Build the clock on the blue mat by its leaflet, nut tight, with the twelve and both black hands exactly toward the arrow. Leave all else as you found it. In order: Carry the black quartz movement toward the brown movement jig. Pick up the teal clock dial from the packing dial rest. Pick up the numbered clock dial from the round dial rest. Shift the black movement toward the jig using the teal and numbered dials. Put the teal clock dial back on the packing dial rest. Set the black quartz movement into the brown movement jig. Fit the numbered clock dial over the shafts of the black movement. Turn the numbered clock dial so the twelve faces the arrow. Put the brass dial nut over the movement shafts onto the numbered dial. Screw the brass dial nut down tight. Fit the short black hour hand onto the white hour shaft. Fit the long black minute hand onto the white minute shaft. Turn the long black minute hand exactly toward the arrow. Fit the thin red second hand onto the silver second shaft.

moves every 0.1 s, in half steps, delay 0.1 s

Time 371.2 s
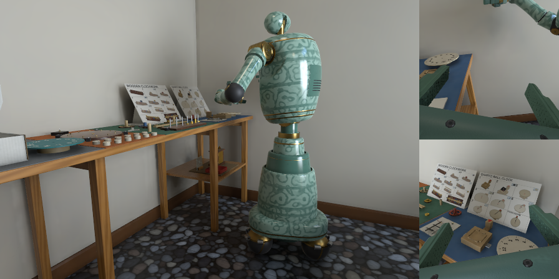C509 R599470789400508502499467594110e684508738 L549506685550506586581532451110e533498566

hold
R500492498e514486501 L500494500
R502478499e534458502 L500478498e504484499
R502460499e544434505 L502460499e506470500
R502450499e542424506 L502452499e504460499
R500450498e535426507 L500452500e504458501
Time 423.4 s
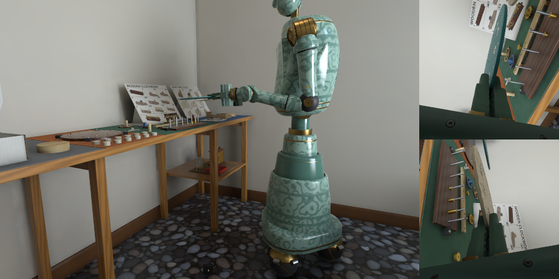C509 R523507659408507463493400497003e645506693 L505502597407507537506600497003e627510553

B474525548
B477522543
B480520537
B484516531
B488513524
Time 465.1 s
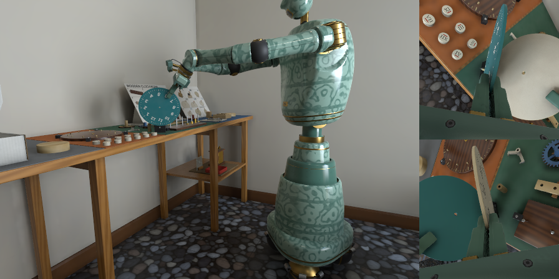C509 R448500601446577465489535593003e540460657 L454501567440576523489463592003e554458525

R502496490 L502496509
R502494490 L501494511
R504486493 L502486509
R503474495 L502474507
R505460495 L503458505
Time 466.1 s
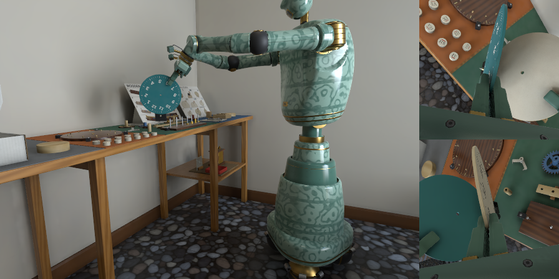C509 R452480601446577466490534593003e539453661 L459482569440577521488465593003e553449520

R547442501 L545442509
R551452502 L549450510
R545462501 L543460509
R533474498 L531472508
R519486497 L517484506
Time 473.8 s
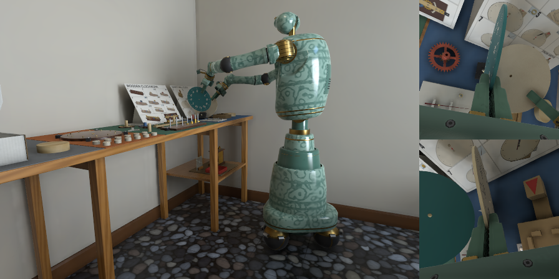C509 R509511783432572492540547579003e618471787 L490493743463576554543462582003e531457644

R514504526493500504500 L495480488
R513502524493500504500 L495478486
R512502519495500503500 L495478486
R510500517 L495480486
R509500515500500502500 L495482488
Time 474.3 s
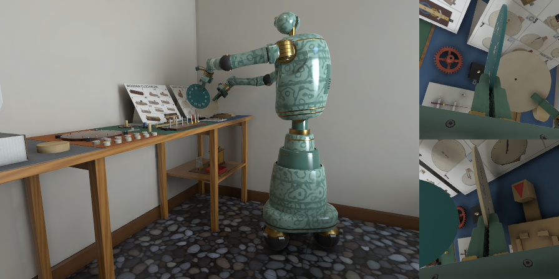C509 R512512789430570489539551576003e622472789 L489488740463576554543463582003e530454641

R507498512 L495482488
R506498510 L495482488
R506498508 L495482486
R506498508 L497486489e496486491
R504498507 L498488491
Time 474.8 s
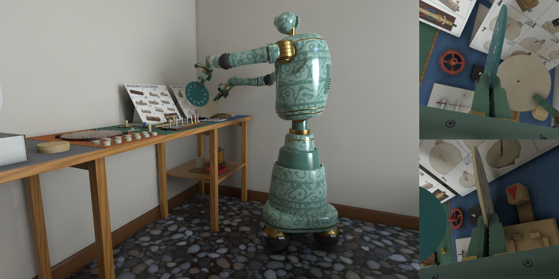C509 R513512791430570489539552576003e623472790 L487485737463576554543462582003e529452638

R506498510 L498488493
R506496508 L498490493
R504484507 L499492496
R503472503504500499500 L500492498
R500454498507500498500
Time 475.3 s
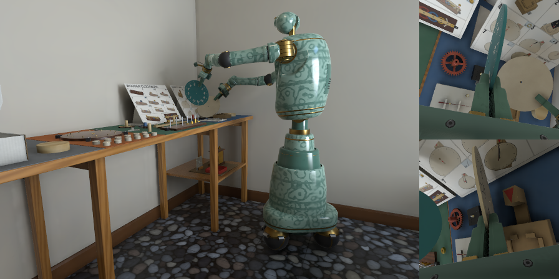C509 R514508793430571490539550577003e624470791 L487483736463576554543463582003e529451637

R498440491507500496500
R497430489507500496500e487458509
R495428486509500496500e486456507
R495434486507498498500
R497448489504498499500
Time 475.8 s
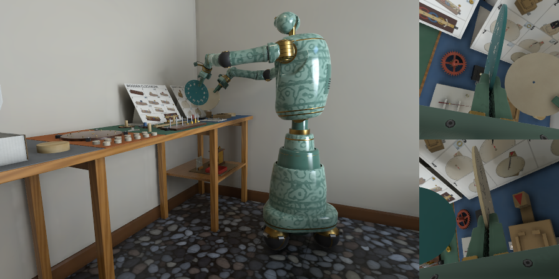C509 R513492791433574495541543580003e621461793 L487483736463576554543463582003e529451638

R498470493
R499488498
R500496500500500500500
hold
R502498499
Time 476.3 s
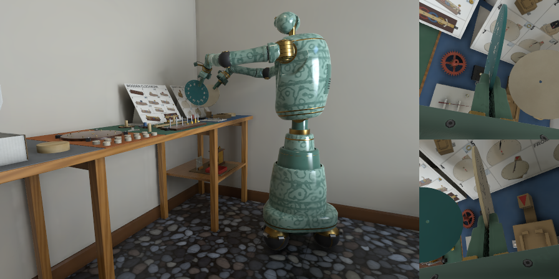C509 R512488790433574495541543581003e620459793 L487483736463576554543463582003e529451638

L502496499
R502486499e499500496 L502484499e504502501
R502466499e497492487 L502466499e511496505
R502452499e497482481 L503456497e516484508
R502454499e497476479 L503456497e518478509
R500466500e497480481 L502466500e516482510
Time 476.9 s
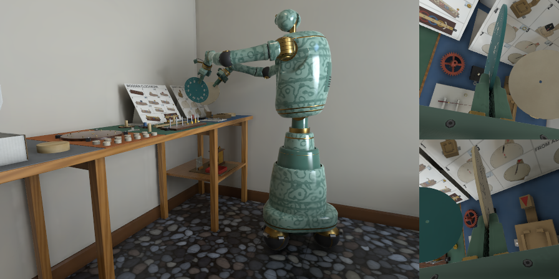C509 R512481790433574495541543581003e620455789 L487475736463576554543462582003e531448639

R500482502e496494484 L500482502e512496509
R500496502e498506491 Le507508506
L500500500
hold
L502496499
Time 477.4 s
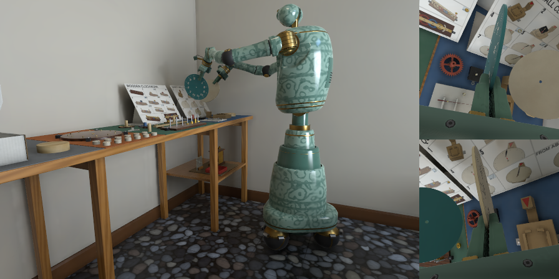C509 R512478790433574495541542581003e619455787 L487473736463576554543462582003e533448641

hold
R499496498497504503500 L503502488496502507500
R497494495491510504500 L502510474489508518500
R496490491482516506500 L501514461483512525500
R493488488477520509500 L501514455481512528500
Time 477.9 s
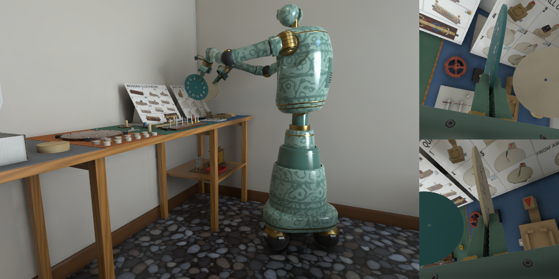C509 R511477789431572494545549575003e619456787 L487474731457575550550474582003e532449636

R491490487473522508500 L503516455480512530500
R493494488471522507500 L502516457481514528500
R493494486469522507500 L502516457479514528500
R494494484469520507500 L502516457478512530500
R496496483469520507500 L502514457480512530500
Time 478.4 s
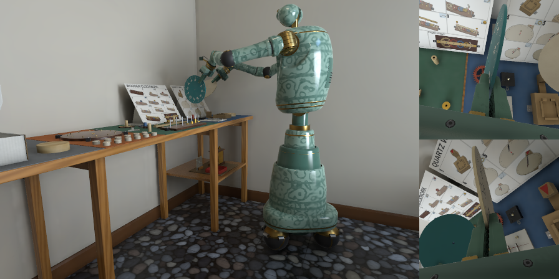C509 R509476786425565491554569548003e620459786 L487479720442570542563505578003e531452625

R496498483467520506500 L501514457481514528500
R496498483467520506500 L502514457481514528500
R497500481468518504500 L504514460481512528500
R499502481467518502500 L502514459481512528500
R501502482467516502500 L502514459480514530500
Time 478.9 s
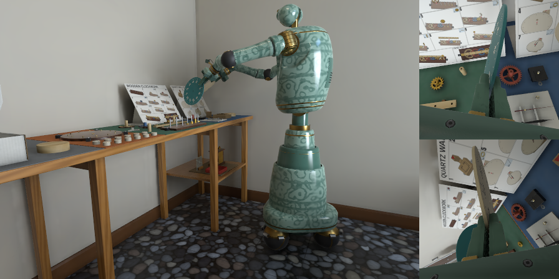C509 R508476781420559487556581518003e622463785 L487483710431561538566533567003e531454615

R501502482466516504500 L502514457480514530500
R501504482466516504500 L504512458481512528500
R502504482467516502500 L504512460481512528500
R502504482465516499500 L504514460480512530500
R502506482465516499500 L504514460480512530500
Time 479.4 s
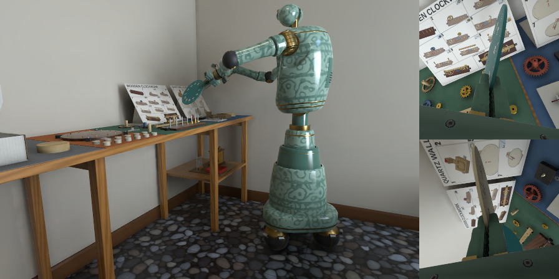C509 R507478776416551481554581479003e624468784 L488487697419546537559565549003e533456604

R505508481465514499500 L504512460481514528500
R505506481465514499500 L504512460481514528500
R504506483465514499500 L504514460480512530500
R506508483465514499500 L504514460480512530500
R508508484465512499500 L503512462479512528500
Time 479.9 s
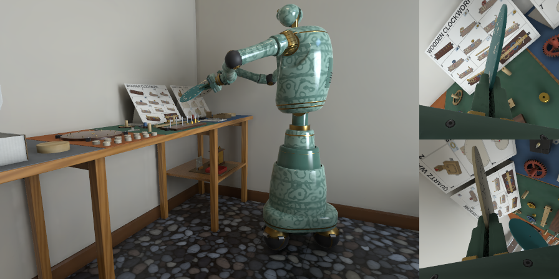C509 R508481771413545477549569447003e626474782 L489491687413530540542586528003e536457594

R508508484465512499500 L505512462481512528500
R508508484466512498500 L506512460480512530500
R508510484464512497500 L506514460480514530500
R510510484464512497500 L506514460481514528500
R512510486464512497500 L505514462481512526500
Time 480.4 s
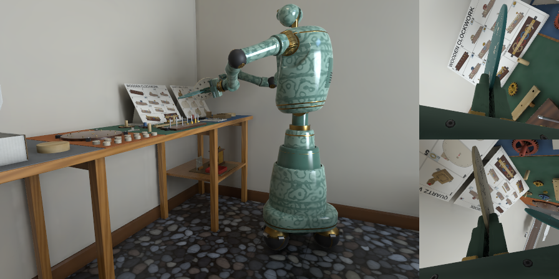C509 R510483767412539474544548424003e630479780 L490495677412516546522597508003e540456585

R512510486466512498500 L504510466483510527500
R512510486466512498500 L504508476487508519500
R514508487464512495500
R513508489464512495500
R513510489464510497500
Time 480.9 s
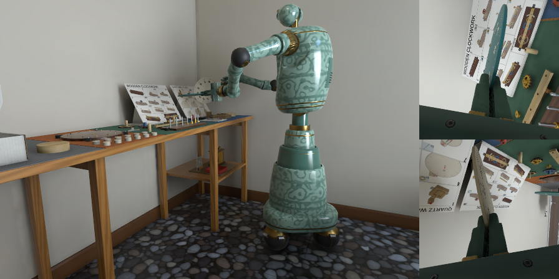C509 R513486764410533472535518408003e634485777 L491497671414507551506600496003e542456581

R515512489464510497500
R516510492464510495500
R517510490464510495500
R517510490464512495500
R518510492464512497500e520526478
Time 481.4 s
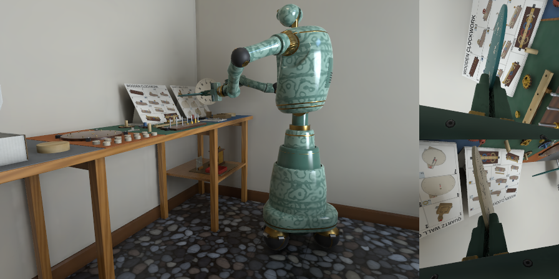C509 R517490761408527471525485404003e639490773 L491497671414507550506600496003e542456581

R518510492464510497500e520524478
R520510495464510495500e521520481
R520508495464510495500
R522510495464510495500
R522510495464510497500
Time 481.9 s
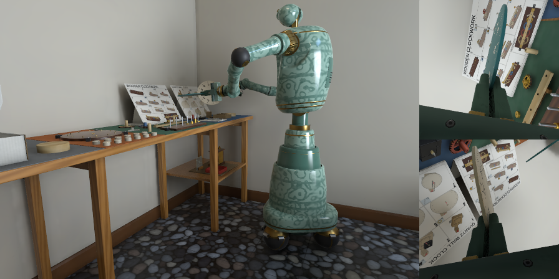C509 R523493759406521473513449415003e645496768 L491497671414507550506600496003e542456581

R524508496464510497500
R525508498464510497500
R525508498464510495500
R527508501464510497500
R527508501466510498500
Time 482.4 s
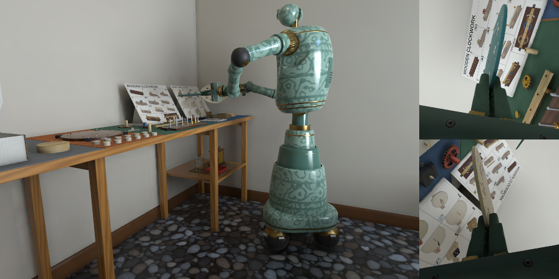C509 R529496758404516476503423436003e653501763 L491497671414507550506600496003e542456581

R529508499464510497500
R531506500464510497500
R532504502464510497500e530516470
R532504504463510499500e530516470
R534502502463510499500e534512471
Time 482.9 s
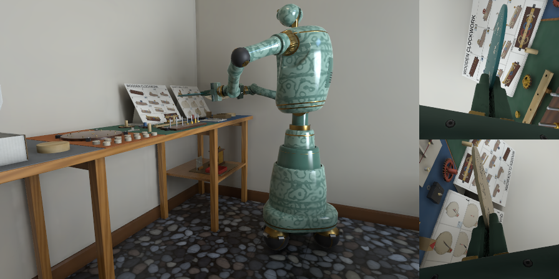C509 R537498759403512481496406466003e661505756 L491497671414507550506600496003e542456581

R536502503465508499500e535508474
R536500503467508500500e535506476
R532498502471508501500
R529496501475506500500
R520496501483504502500
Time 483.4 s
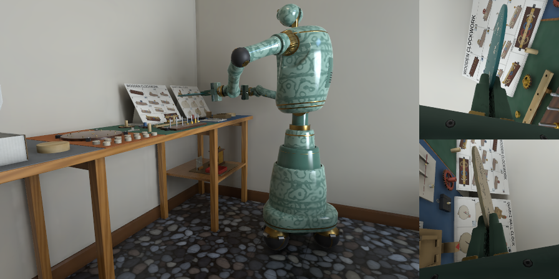C509 R546498759401508485493400493003e670507750 L491497671414507550506600496003e542456581

hold
R502498500498500500500
hold
hold
hold
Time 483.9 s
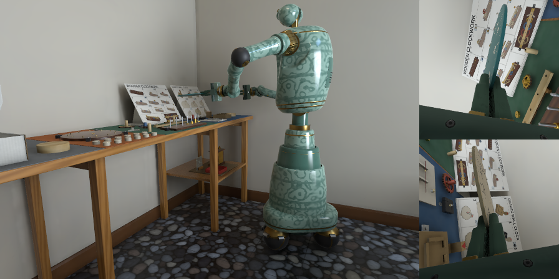C509 R547498759401507486493400499003e671507749 L491497671414507550506600496003e542456581

B500501500
B501505501
L500498498 B502510501
B504516502
B505521503
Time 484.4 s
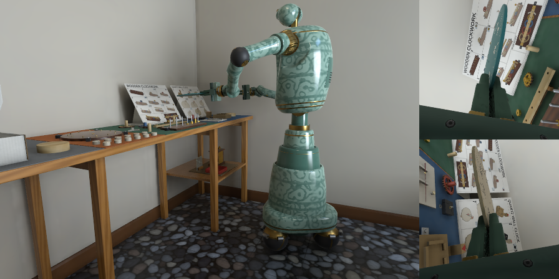C509 R544498755401507485493400499003e668507746 L487497667414507550506600496003e540456578

B506526505
B507531505
B508536506
B509541506
B510545507
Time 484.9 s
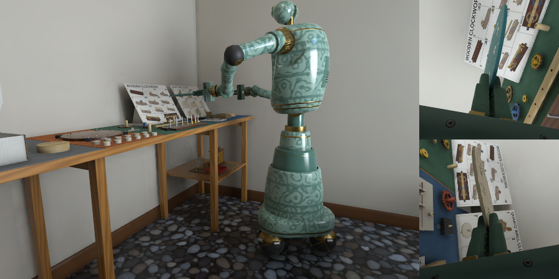C509 R531498740402507483493400499003e655507733 L476497651413507548506600496003e530456561

B511549508
B512553509
B513556509
B513559509
B514562510
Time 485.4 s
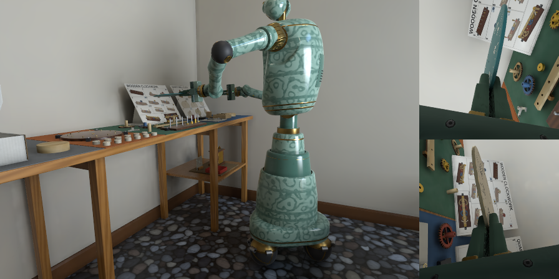C509 R510498713402507480493400498003e634507710 L458497622411507545507600497003e514456535

B514564510
B515566510
B515568511
B515569511
B515569511
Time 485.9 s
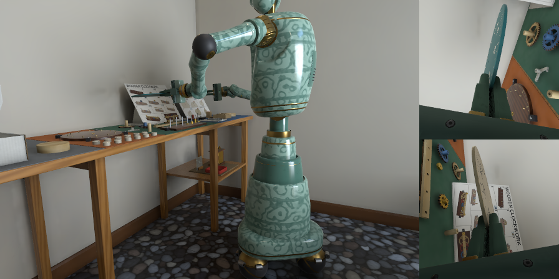C509 R484498679403507476493400498003e609507681 L436497586410507542507600497003e496456501

B516570511
B516570511
B515569511
B514567511
R504498501500500502500 B514566511
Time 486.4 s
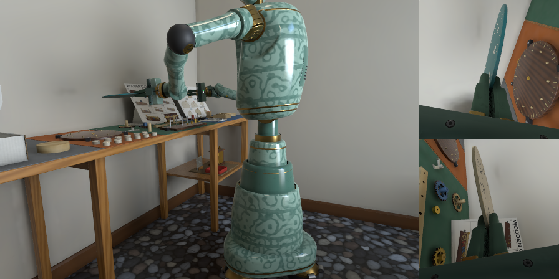C509 R460498643404507472493400498003e584507650 L416497547408507538507600497003e479456465

B514564510
B514562510
B514559509
B513556509
R502498500 L502498500500500502500 B512553508
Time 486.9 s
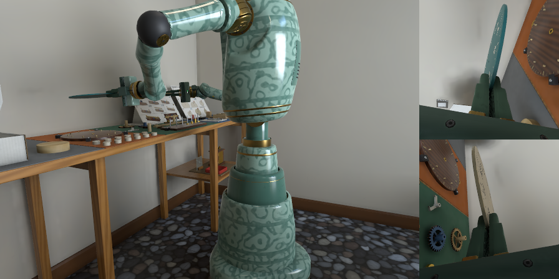C509 R439498610405507469494400498003e563507621 L398497513407507535507600498003e465456433

L502498500 B511549508
B510545507
B509541506
B508536506
B507531505
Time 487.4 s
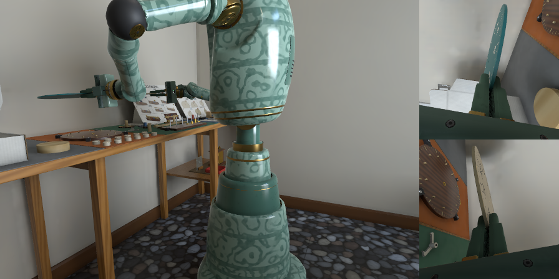C509 R424498584406507466494400497003e549507601 L386497486406507532507600498003e456456410

B506527504
B505522503
B504516503
B502510502
B501505501
